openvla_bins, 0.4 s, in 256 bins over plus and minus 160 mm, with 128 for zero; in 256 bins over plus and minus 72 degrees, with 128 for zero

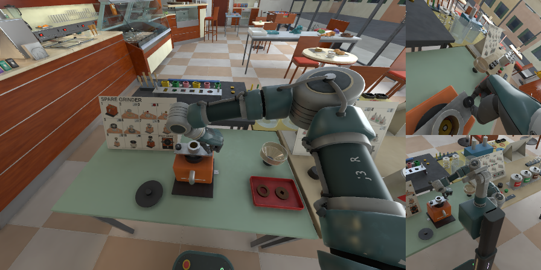R 33 58 555, 1 70 71, 96 -21 19, 1, tips 6 36 121, 16 59 124, 7 45 63, -10 43 56, -22 42 51. Base. Head 6 46. Camera 637, 0 -70 -72

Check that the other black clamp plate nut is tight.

130 132 127 127 129 128 0 128 128 128 128 128 128 128 128 128 128 128 128 128 128 128 128 128 128 128 128
